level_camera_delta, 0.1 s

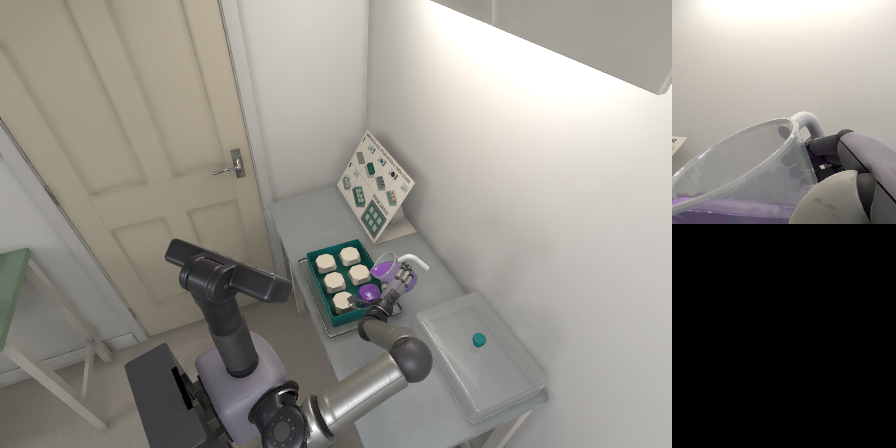R 157 925 764, 21 30 93, 65 -76 10, 81, tips 17 -13 102, 17 83 105, 3 81 106, -11 80 102. Base. Camera 1099, -2 68 73, 100 3 0

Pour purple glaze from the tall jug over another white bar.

R500499500500500500487t497549500i500468498m501476496r501494500 B500500500
